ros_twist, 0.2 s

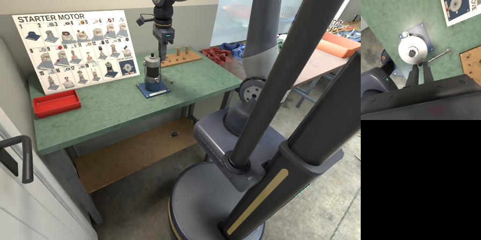R 446 169 1004, 0 0 -100, 99 -11 0, 14. Base. Camera -227 519 1353, 59 -43 -69, -51 -85 9

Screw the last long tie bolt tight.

twist: {linear: {x: 0.018, y: -0.001, z: 0.002}, angular: {x: 0.04, y: 0.02, z: 2.04}}
gripper: {position: 0.025}
cmd_vel: {linear: {x: 0.000, y: 0.000}, angular: {z: 0.00}}
